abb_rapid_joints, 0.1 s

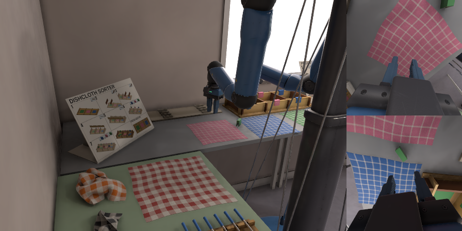R joints -29 7 97 0 -103 -78, 429 -21 110, 1 0 -100, 96 29 1, 45. L joints -5 -2 107 0 -105 -59, 421 184 112, 0 0 -100, -90 -44 0, 30. Torso joints 787. Base. Camera -774 823 629, 87 -31 -38, -33 -94 0
T_ROB_R: MoveAbsJ [-29.2,6.9,96.7,-0.2,-103.2,-77.9], vmax, fine, tool0;
T_ROB_R: g_MoveTo 45.4;
T_ROB_L: MoveAbsJ [-5.3,-1.9,107.2,-0.1,-105.1,-58.7], vmax, fine, tool0;
T_ROB_L: g_MoveTo 30.1;
Set_torso [787.0];
Set_base [0.0,0.0,0.0];

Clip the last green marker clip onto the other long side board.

T_ROB_R: MoveAbsJ [-31.1,7.1,95.3,-0.2,-102.0,-83.5], vmax, fine, tool0;
T_ROB_R: g_MoveTo 42.4;
Set_base [-0.1,0.2,0.0];
